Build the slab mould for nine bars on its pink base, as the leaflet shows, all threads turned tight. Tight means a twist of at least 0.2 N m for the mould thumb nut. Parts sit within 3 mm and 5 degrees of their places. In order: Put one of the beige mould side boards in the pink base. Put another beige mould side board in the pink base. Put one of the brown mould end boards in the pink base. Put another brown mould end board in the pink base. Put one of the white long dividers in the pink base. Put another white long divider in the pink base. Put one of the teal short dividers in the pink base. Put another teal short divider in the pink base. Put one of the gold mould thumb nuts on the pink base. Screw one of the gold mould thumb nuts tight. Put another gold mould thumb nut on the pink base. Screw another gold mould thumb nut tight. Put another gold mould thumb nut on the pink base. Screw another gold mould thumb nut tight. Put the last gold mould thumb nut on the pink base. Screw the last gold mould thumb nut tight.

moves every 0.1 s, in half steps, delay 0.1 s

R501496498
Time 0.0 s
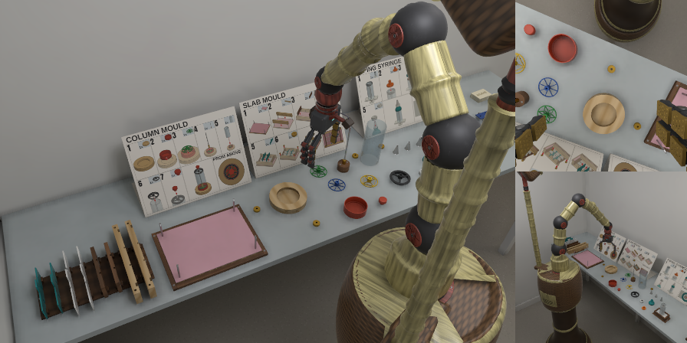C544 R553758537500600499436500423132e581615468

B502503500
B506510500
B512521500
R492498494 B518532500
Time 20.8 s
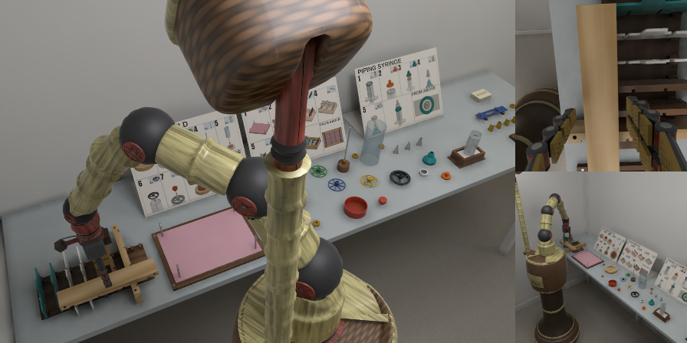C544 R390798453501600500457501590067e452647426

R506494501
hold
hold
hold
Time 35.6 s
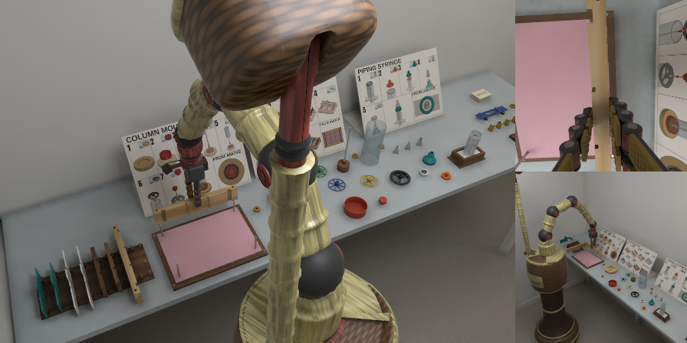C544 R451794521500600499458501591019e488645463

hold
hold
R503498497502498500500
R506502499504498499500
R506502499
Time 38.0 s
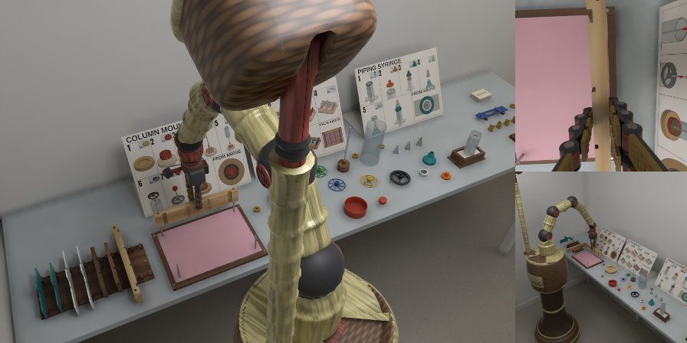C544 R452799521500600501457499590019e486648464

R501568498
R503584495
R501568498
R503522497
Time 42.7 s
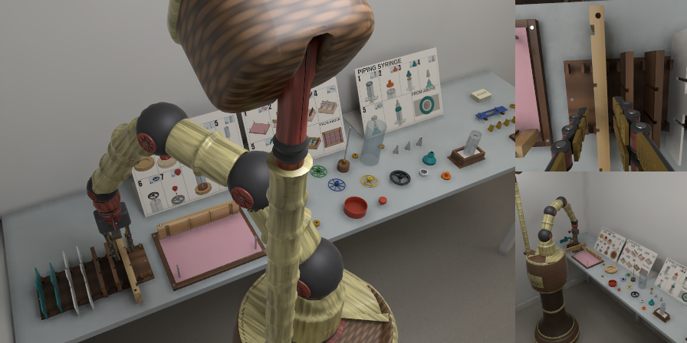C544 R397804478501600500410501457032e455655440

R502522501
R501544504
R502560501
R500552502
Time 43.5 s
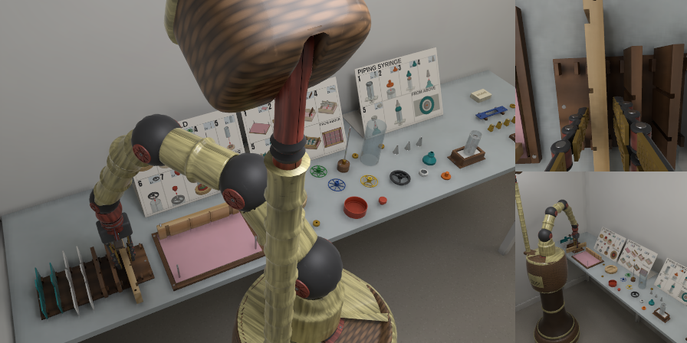C544 R396817478501600500410501457032e451664443

hold
hold
hold
R503496503
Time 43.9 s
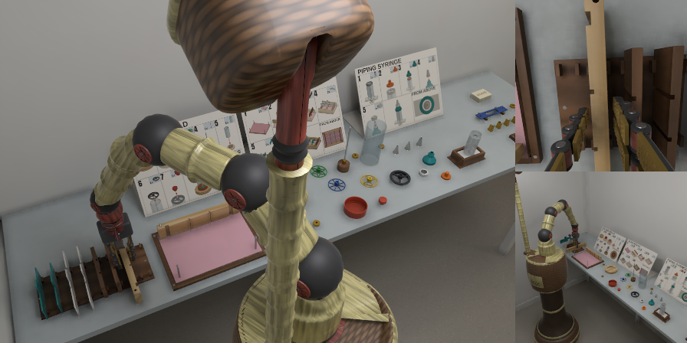C544 R397817478501600500410501457032e451664443

hold
hold
hold
R502498501500500502468
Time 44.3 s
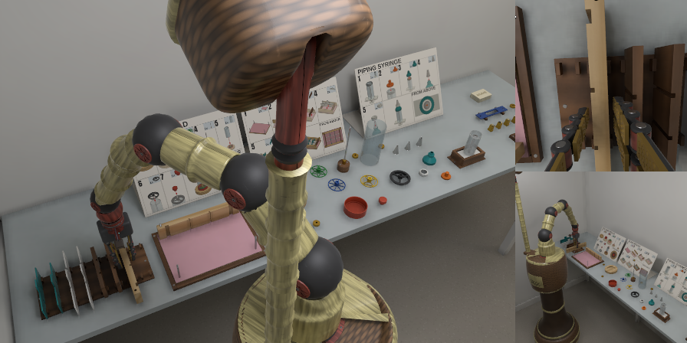C544 R397816478501600500410501457032e452664443

hold
hold
hold
hold
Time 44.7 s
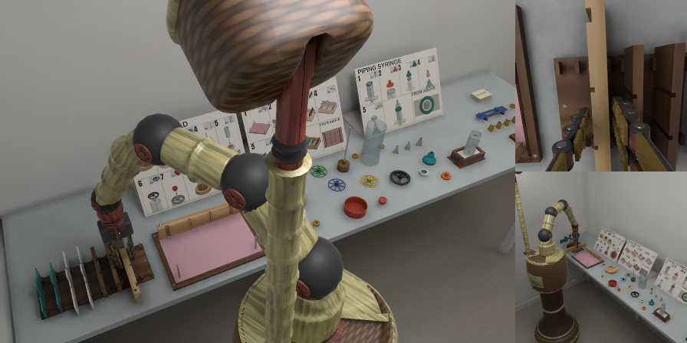C544 R397817479500600500410500457028e452664443

hold
hold
hold
hold
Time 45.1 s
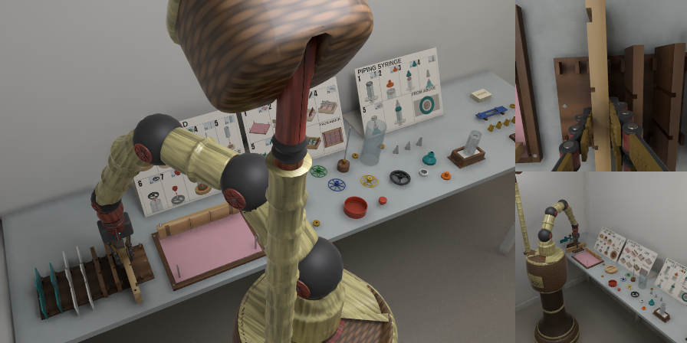C544 R397817479500600500410500457019e452664443

hold
R504492499
R504470499
R502442500
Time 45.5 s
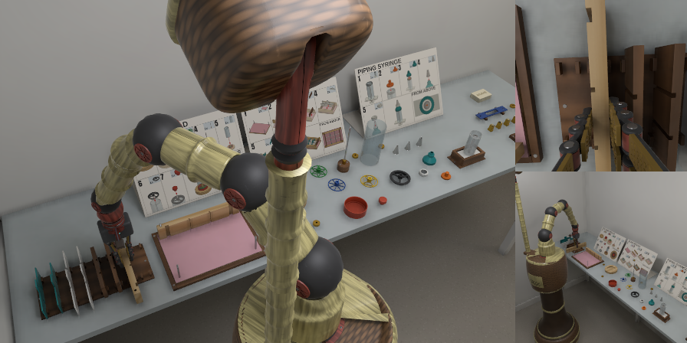C544 R397816478500600500410500457019e452664443

R500406500
R508386500500496498500
R531388503500482498500
R563412504498466499500
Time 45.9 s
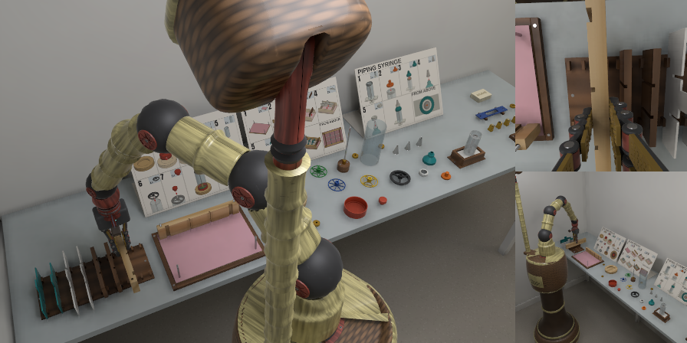C544 R397798478500600501411500455019e456653440

R591450503498450499500
R604478506500440498500
R610496505500434498500
R608496505500432498500
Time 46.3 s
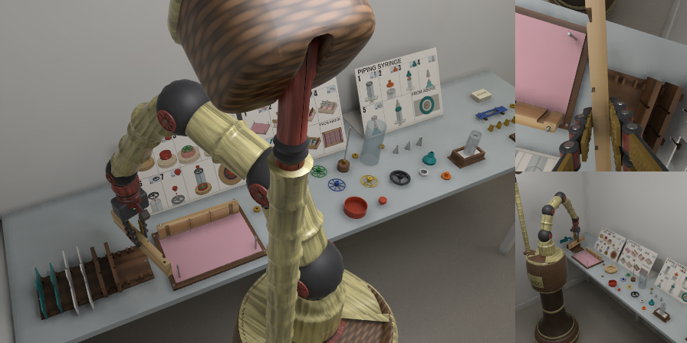C544 R415790479500600500432500427019e468640438

R610496503500432498500
R610496505501432498500
R612496505500432498500
R610496505500432498500
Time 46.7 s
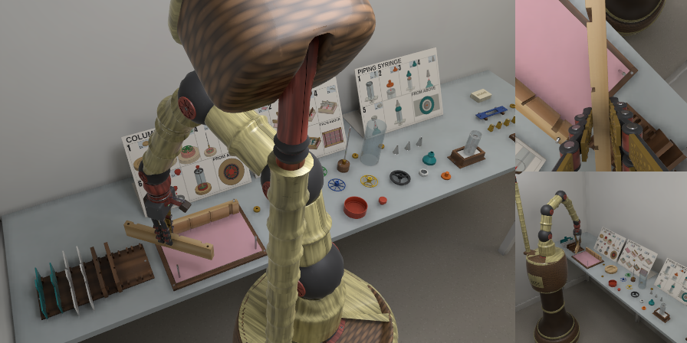C544 R436790480500600500474500404019e479634439

R610498505500432500500
R608498505502432500500
R606498504501436498500
R597500504501444498500
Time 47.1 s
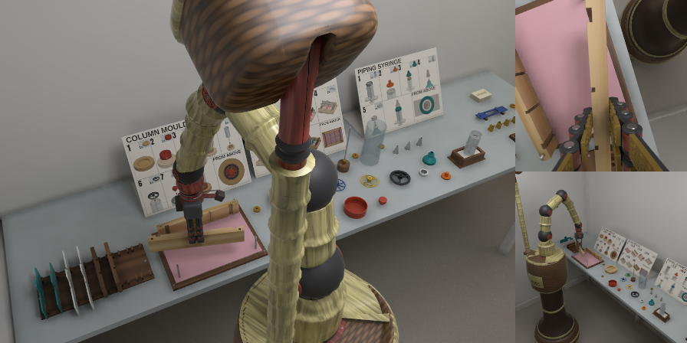C544 R458790481499600500521500402019e490630441

R570516502500462498500
R541530501500482498500
R515524501
R504508501
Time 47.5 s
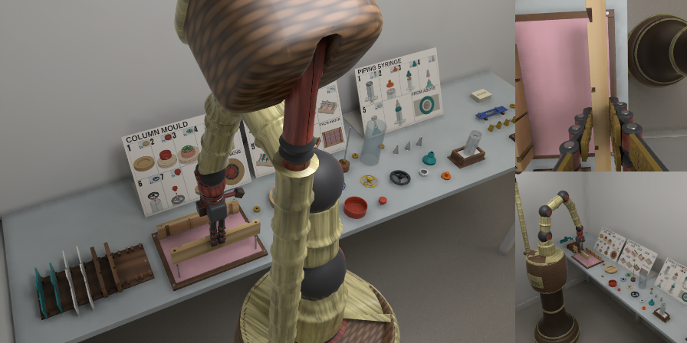C544 R470794481500600499542500409019e496630444

hold
R503496495500498500500
hold
hold
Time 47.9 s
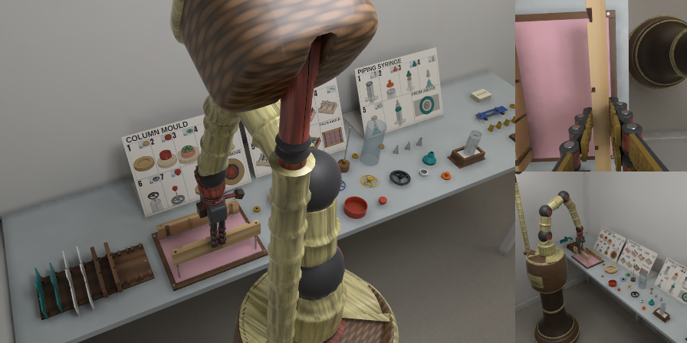C544 R470795481500600500543499410019e496631444

hold
R500500498
R501502496
R501504496500502502500
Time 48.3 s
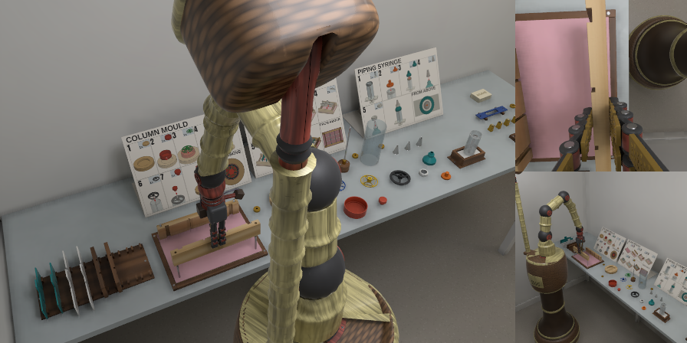C544 R470796481500600499543499410019e495631445

R501502498
R501502498
R501502498
R501504498
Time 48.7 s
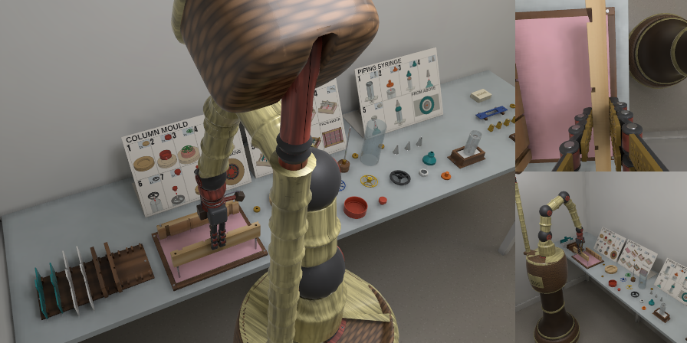C544 R470797481499600500542500409019e495632445

R502504500
hold
hold
hold
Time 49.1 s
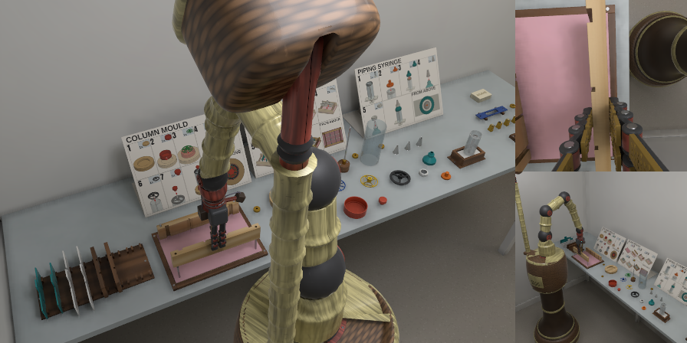C544 R470798481498600499542500409019e495633446

R501492498501500496500
R501486498503500495500
R501484498
R501484498
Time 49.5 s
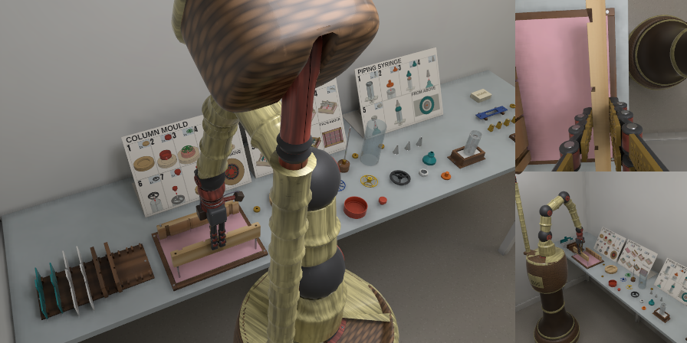C544 R470797481501600500542500409019e495632445

hold
R502492500
hold
hold
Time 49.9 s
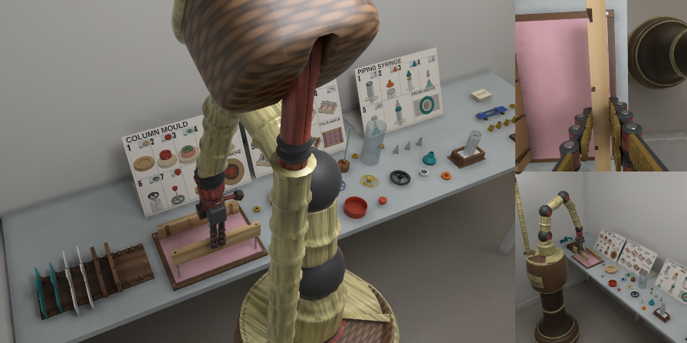C544 R470795481501600500542500409019e495631444

R501498498
R501500498
R501502498
R502502500
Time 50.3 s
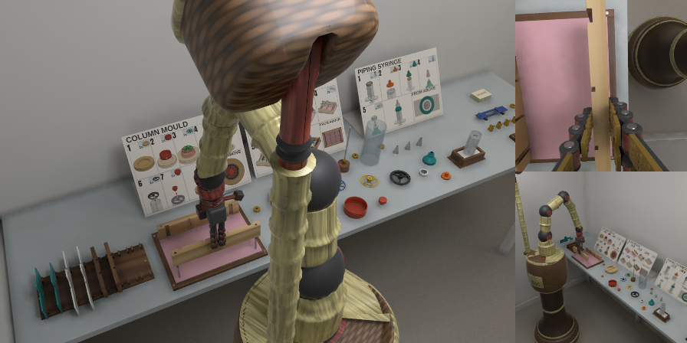C544 R470796481501600500542500409019e495631444

R502502500
R502502500
R501504498
R501504498
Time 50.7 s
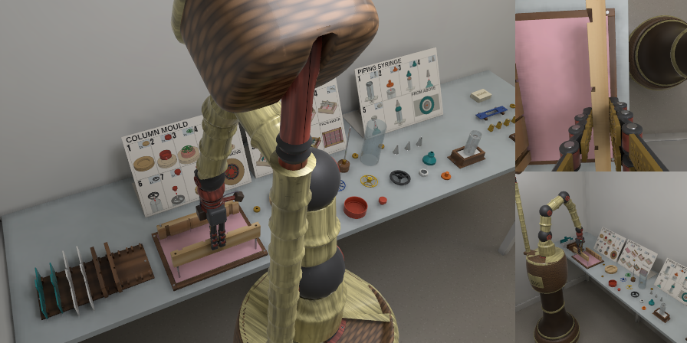C544 R470797481500600500542500409019e494632445

R501502498501498498500
hold
hold
hold
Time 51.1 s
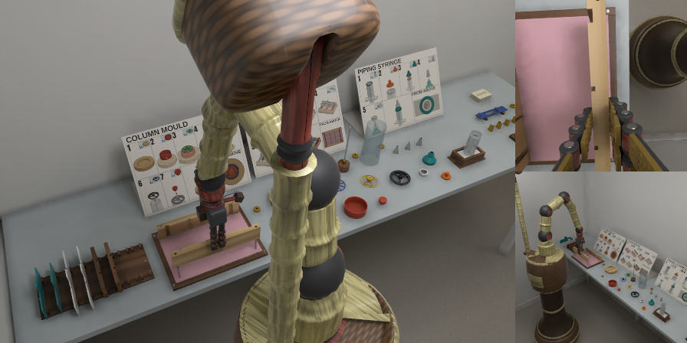C544 R470798481501600500543500410019e494633445

R501492498501500496500
R501486498503500495500
R500482498
R500484498
R502488500500500500500
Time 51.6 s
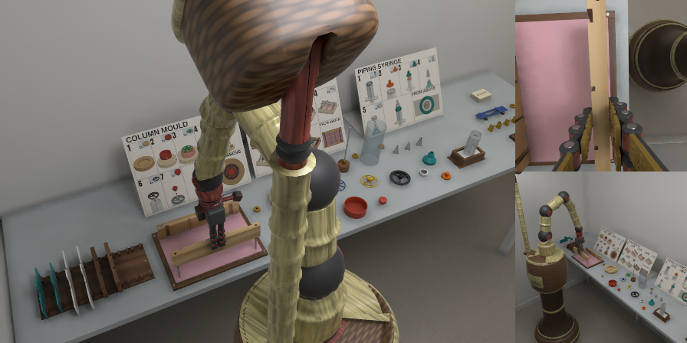C544 R470796481503600501543500410019e494632444

hold
R502496500
hold
hold
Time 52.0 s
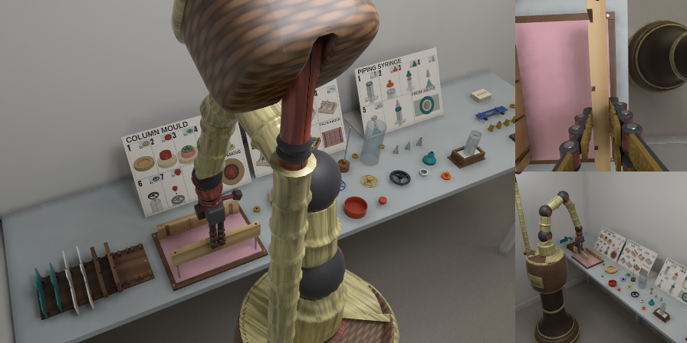C544 R470795481503600501543500410019e494631444

hold
hold
R503496495
hold
hold
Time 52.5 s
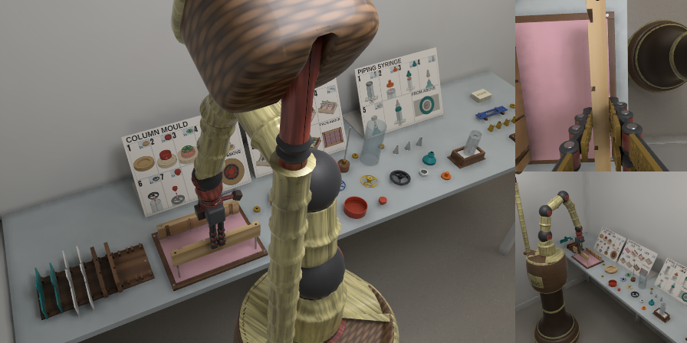C544 R470795480503600501543500410019e494631443

hold
R500498500
R500500500
R502502500
R502502500
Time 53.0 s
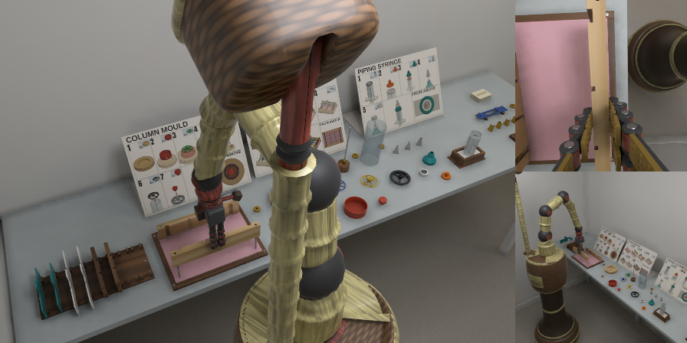C544 R470796480503600501543500410019e494631444

R502502500
R501502498
R501502498
R501504498
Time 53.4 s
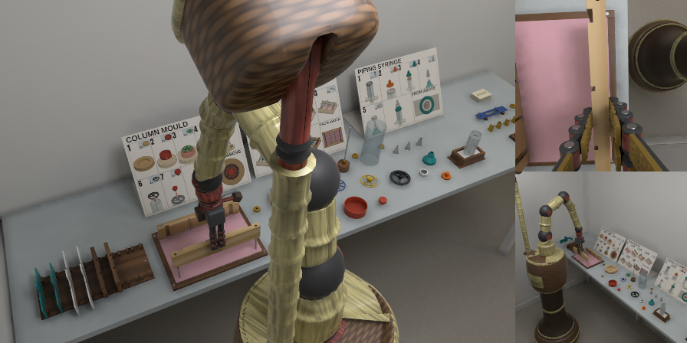C544 R470797480503600501543500410019e493632444

hold
hold
hold
hold
R502516500
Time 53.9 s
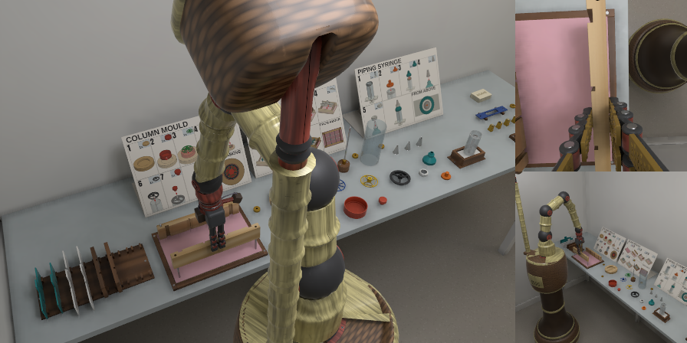C544 R470798480503600501543500410019e493633445

R502538500
R503556497
R502556500
R503550497
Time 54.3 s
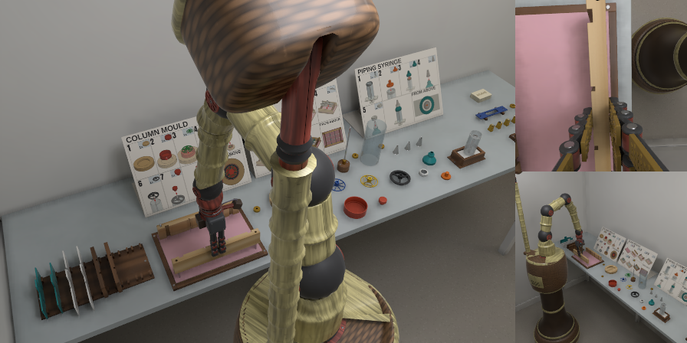C544 R470807480503600501543499410019e490638448

R501538498
R501520498
hold
hold
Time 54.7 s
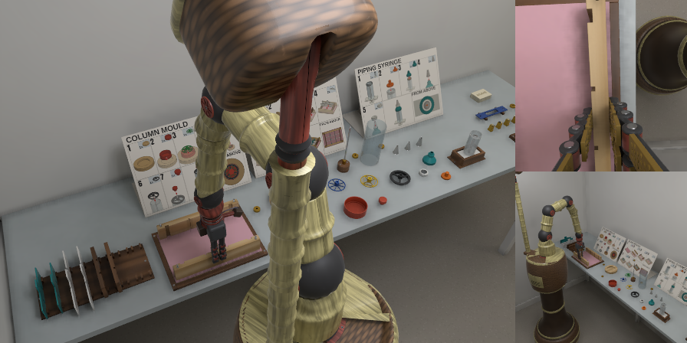C544 R470814481503600501543500410019e488645452

hold
hold
R501500498500500500513
hold
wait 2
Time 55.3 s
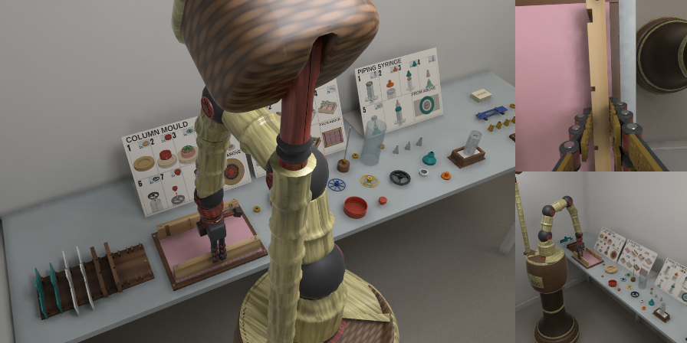C544 R470814480503600501543500410019e487645452

hold
R502496500
hold
hold
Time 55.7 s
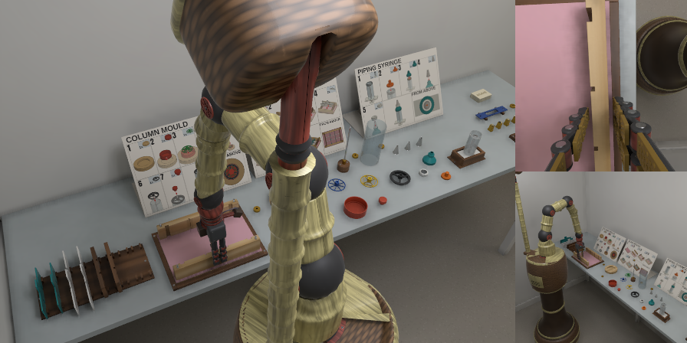C544 R470814480503600501543500410032e487645453

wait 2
R501474498500500500493
R497450497500498500500
R481426496500490500500
R459424493500478500500
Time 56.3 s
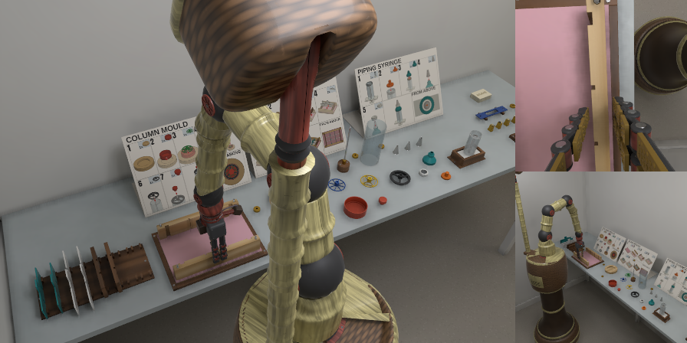C544 R470810480503600501543500410032e489642450

R428442492500462500500
R405472489498448499500
R392494488498440499500
R389498491498438500500
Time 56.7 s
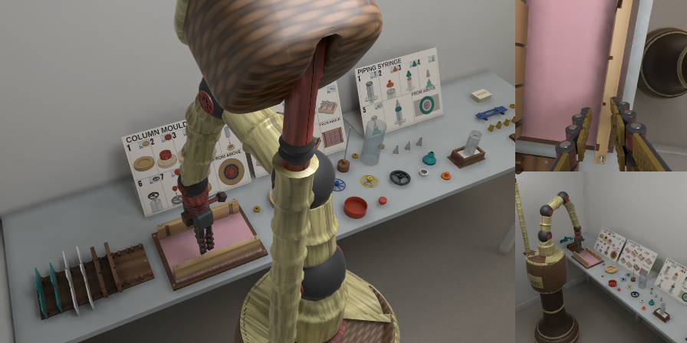C544 R458799479503600502563500422025e485635443

R394498488498440500500
R396496487498440500500
R396496487497438503500
R395496490497438503500
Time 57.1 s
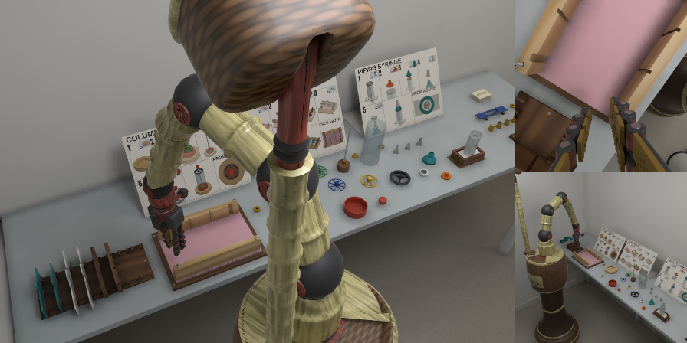C544 R435799477504600502589498455025e474639441

R395498492497440503500
R393498492499440502500
R395496490499440502500
R397496489497440503500
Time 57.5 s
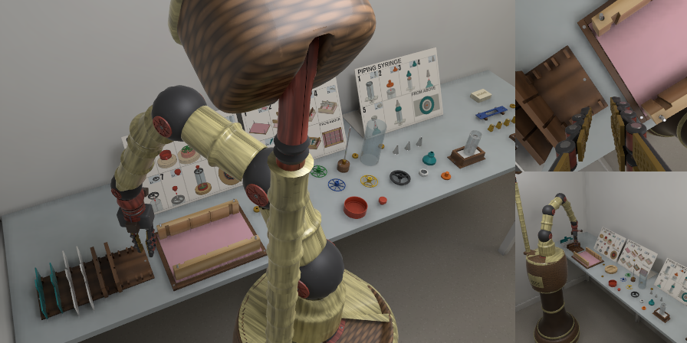C544 R414799475503600501600497496025e464645439

R399498491497444505500
R407504491497450505500
R433520493499466504500
R460534497499482502500
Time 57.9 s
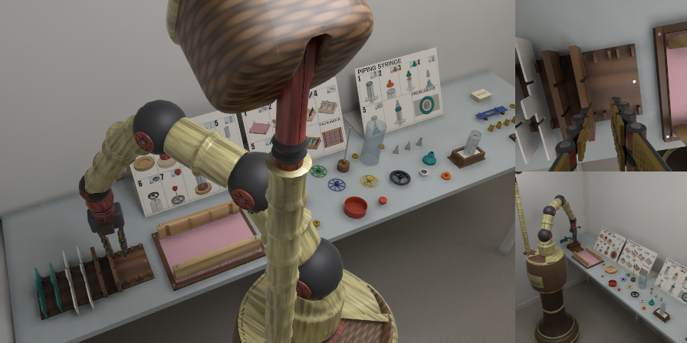C544 R393800473501600500594499535025e454652437

R487528499
R498508500500498502500
hold
hold
